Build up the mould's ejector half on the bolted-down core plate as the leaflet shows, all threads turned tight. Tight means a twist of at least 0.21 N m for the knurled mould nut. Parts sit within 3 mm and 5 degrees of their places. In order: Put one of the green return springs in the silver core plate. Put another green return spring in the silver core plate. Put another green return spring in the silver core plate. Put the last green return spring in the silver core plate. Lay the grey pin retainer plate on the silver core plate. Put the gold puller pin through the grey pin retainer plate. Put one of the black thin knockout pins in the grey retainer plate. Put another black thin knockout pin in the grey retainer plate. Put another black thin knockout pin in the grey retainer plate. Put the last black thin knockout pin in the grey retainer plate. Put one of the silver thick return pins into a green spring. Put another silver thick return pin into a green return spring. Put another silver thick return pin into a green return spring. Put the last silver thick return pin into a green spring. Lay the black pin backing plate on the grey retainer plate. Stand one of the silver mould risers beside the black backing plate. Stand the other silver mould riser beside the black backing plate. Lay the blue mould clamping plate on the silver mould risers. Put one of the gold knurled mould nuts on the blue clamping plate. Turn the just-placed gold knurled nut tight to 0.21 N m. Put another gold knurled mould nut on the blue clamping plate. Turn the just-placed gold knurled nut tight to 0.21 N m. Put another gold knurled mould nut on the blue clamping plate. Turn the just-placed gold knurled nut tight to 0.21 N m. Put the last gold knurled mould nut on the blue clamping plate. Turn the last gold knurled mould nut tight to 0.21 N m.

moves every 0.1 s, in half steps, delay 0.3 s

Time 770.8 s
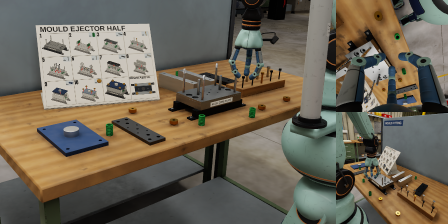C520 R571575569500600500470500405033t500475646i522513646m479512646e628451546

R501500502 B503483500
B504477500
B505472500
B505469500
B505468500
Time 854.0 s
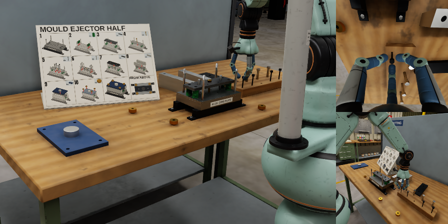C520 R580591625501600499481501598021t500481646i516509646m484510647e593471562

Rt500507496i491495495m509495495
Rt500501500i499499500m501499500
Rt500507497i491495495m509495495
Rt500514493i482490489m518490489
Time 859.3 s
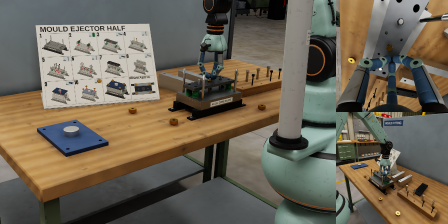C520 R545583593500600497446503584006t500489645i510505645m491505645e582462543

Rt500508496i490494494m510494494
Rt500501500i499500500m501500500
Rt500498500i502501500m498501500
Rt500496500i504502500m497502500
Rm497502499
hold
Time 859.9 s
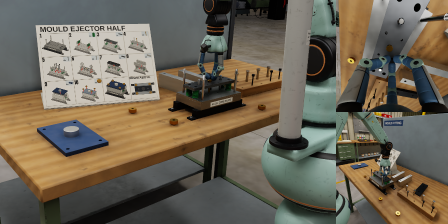C520 R545584593500600497446502584008t500487646i511506646m490506646e582462543

Rt500498500i502501500m497502500
Ri502501500m497502501
R500486500t500498501i502501501
R500464500i502501501m498501501
R508446507
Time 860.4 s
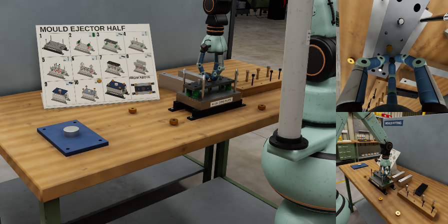C520 R545584593500600497446502584016t500484646i514508646m487508645e582462543

R522440518500502500500t500499500
R537450532500504500500
R548468544499504498500
R556486551499504498500
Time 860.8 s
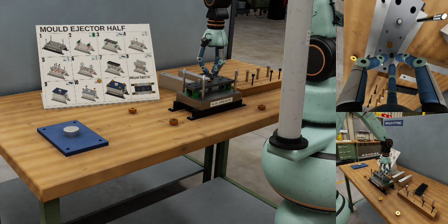C520 R546577593500600497446502584020t500482647i516509647m485509646e585460540

R558496554500504500500
R567500558502504499500
R576502565502504499500
R578502569502506499500
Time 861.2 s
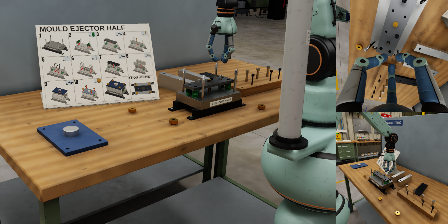C520 R555569602500600497449502586021t500481646i516509647m484509646e590459540

R578504569
R573508564502504496500
R568514560502504496500
R562526557502504499500
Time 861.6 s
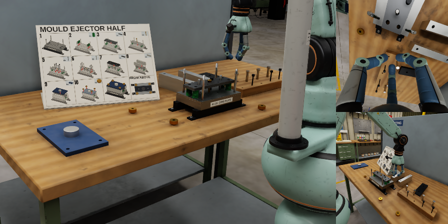C520 R571569616499600497452502588021t500481646i516509647m484509646e593461547

R555542549502504499500
R541554536502504499500
R520556519502504499500
R506542506
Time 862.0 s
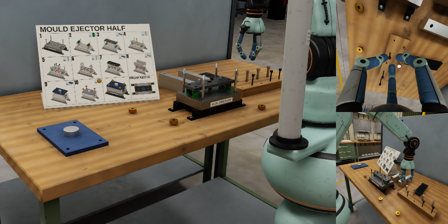C520 R586573629500600498454502589021t500481646i516509647m484509646e597466557

R500520500
hold
hold
hold
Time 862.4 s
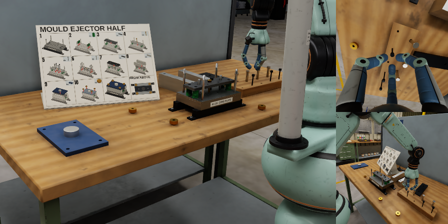C520 R592584635500600498457502590021t500481646i516509647m484509646e599472565

hold
R500514500
R500526500
R500532500
R500530500
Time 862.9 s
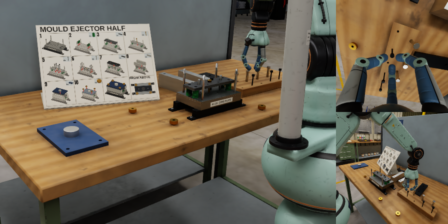C520 R591584635500600499457501590021t500481646i516509647m484509646e598472565

R500518500502500499500
hold
hold
hold
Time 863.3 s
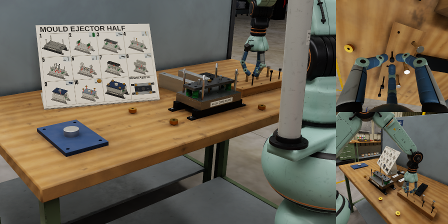C520 R591590635500600499457501590021t500481646i516509647m484509646e598474568

Rt500505500i496498500m503498500
hold
Rt500505500i495498500m504498500
Rt500504500i496498500m504498500
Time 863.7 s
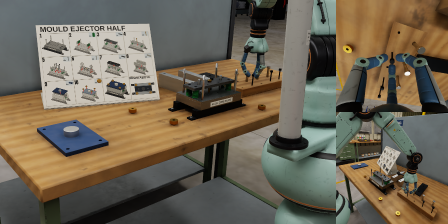C520 R591591635501600499457501590021t500481646i516509647m484509646e598474568

Rt500503499i496498498m503498499
Rt500510495i487492492m512493493
R500496500t500515492i482489488m518490488
R500474500t500513493i483490489m517490489
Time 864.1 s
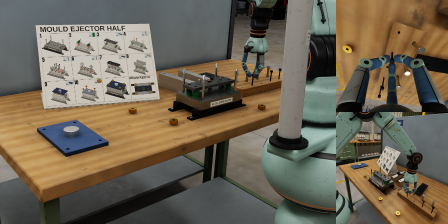C520 R591591635501600499457501590010t500487647i511507647m488507646e598474568

R497450499500498500500t500514492i482490488m518490488
R493438492500492500500
R486442483500486500500
R474452471497482499500
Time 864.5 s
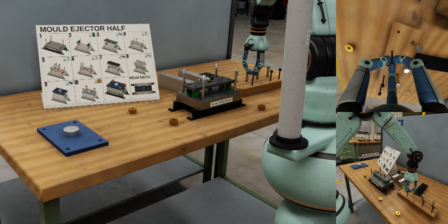C520 R591587635501600499456501590006t500489645i509505645m490506645e598473567

R464462461497478499500
R457470457500476500500
R456474451500476500500
R448474440498472501500
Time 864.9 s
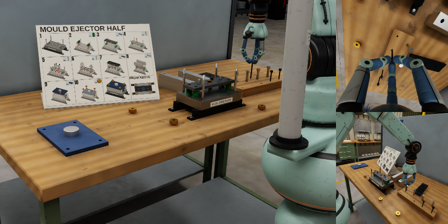C520 R587575630501600499446502584006t500489645i509506645m490506645e598468559

R436472431497468499500
R429470423499464498500
R428468421500462500500
R432470424498464501500
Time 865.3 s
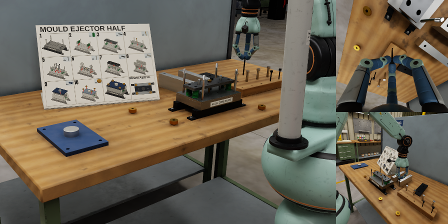C520 R577570618501600499430501572006t500489645i509506645m490506645e595462549

R439474433498468501500
R448480444498474501500
R456486451498478501500
R460494458498480501500
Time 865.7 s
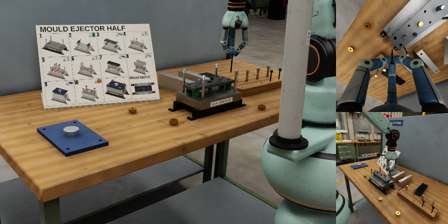C520 R562563601502600500414502550006t500489645i509506645m490506645e593457536

R463504459498480501500
R476526470498486501500
R490538483498492501500
R499528494
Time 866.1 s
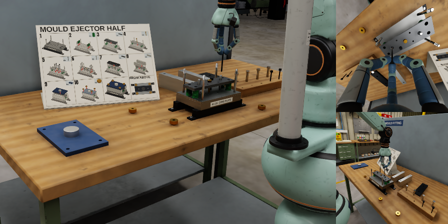C520 R552561591502600500406502535006t500489645i509506645m490506645e593455529

hold
R500500500500500500500
R500500500
hold
